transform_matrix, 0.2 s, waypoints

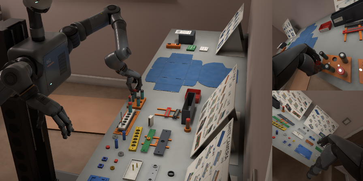R 381 -472 1110, 0 0 -100, 100 0 0, 96, tips 17 -13 122, 29 106 123, 6 107 125, -18 107 121. L 433 232 901, 1 0 -100, -68 -73 0, 10, tips 17 -34 123, 25 -62 124, 6 -58 124, -13 -40 64. Base. Camera 983 -1344 1789, -29 83 -47, 95 31 -3
right matrix: 0.000 1.000 0.000 0.381 1.000 0.000 0.001 -0.472 0.001 0.000 -1.000 1.110; gripper: 0.096; thumb: 0.017 -0.013 0.122; index: 0.029 0.106 0.123; middle: 0.006 0.107 0.125; ring: -0.018 0.107 0.121
left matrix: 0.731 -0.682 0.006 0.433 -0.682 -0.731 0.002 0.232 0.003 -0.005 -1.000 0.901; gripper: 0.010; thumb: 0.017 -0.034 0.123; index: 0.025 -0.062 0.124; middle: 0.006 -0.058 0.124; ring: -0.013 -0.040 0.064
base: 0.000 0.000 0.000

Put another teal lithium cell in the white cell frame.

right matrix: 0.000 1.000 0.000 0.381 1.000 0.000 0.000 -0.472 0.000 0.000 -1.000 1.110
left matrix: 0.727 -0.686 0.009 0.433 -0.686 -0.727 -0.005 0.233 0.010 -0.002 -1.000 0.941; gripper: 0.000; thumb: 0.018 -0.044 0.120; index: 0.025 -0.057 0.123; middle: 0.006 -0.055 0.123; ring: -0.013 -0.040 0.059
